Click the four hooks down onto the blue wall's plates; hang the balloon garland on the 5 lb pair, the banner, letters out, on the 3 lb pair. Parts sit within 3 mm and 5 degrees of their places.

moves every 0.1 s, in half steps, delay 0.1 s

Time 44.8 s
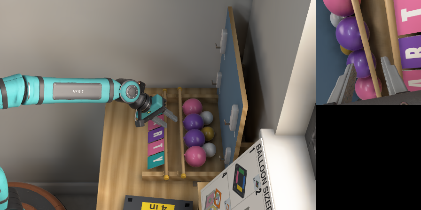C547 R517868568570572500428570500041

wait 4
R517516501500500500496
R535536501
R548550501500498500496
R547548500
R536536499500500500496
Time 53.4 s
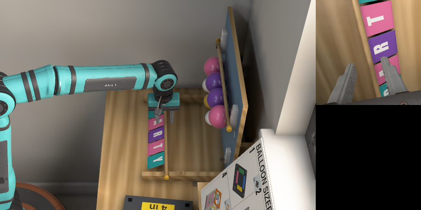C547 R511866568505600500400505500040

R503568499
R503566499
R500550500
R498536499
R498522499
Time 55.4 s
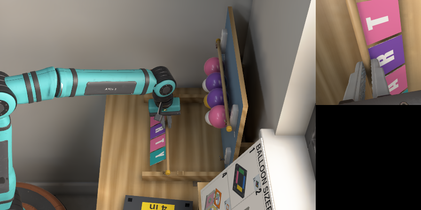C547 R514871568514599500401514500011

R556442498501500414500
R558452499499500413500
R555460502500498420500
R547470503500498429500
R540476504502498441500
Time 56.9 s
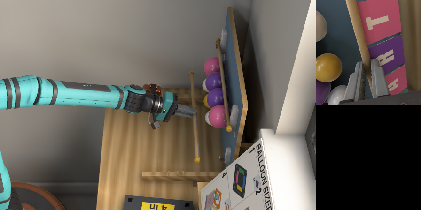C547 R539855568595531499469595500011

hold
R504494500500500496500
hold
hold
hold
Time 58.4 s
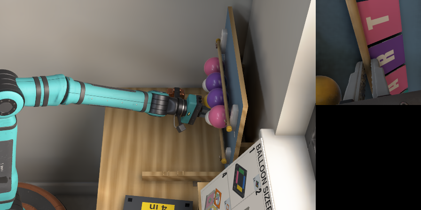C547 R561856568597525500475597500011

R496522500
R494516499
R494510499
hold
hold
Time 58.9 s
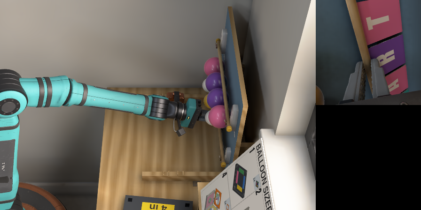C547 R561861568597524500476597500011

hold
R496500500499500502510
R496500500499500502508
hold
hold
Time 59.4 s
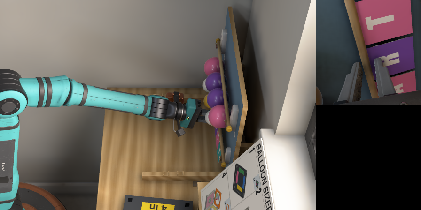C547 R560861568597524500476597500019

R486494498
R463488498
R428478499
R389466500
R367460501500500500540
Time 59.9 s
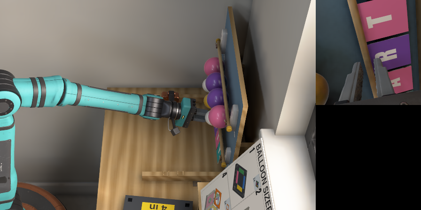C547 R554860568597524500476597500019

R362454501502500501540
R381458499502500501540
R404464501500500500538
R434474499
R462484500
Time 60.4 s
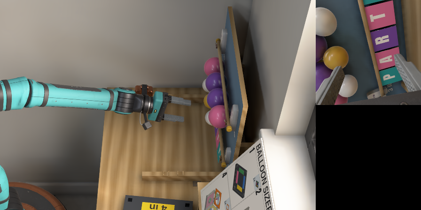C547 R530852568597524500476597500080

R483492499
hold
hold
hold
hold
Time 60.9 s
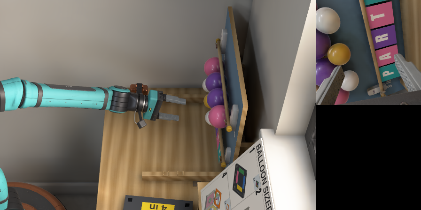C547 R526851568597524500476597500080

hold
hold
hold
hold
hold
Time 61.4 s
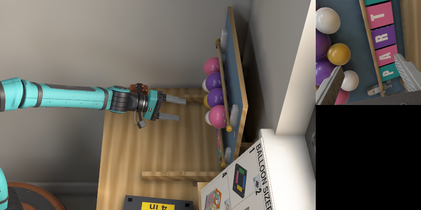C547 R526851568597524500476597500080

hold
hold
hold
hold
hold
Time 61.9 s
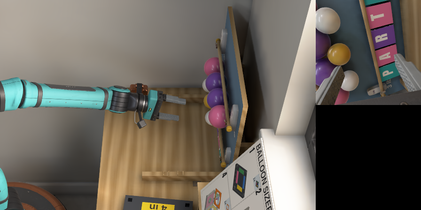C547 R526851568597524500476597500080

hold
hold
hold
hold
hold
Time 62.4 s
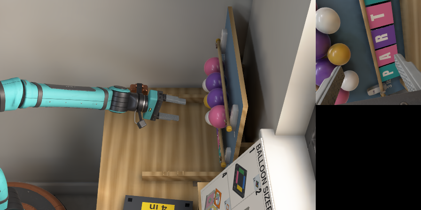C547 R526851568597524500476597500080

hold
hold
hold
hold
hold
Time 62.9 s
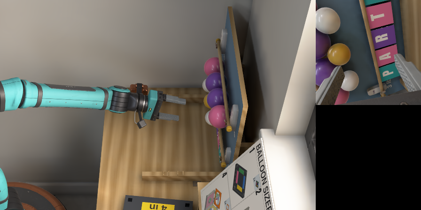C547 R526851568597524500476597500080

done
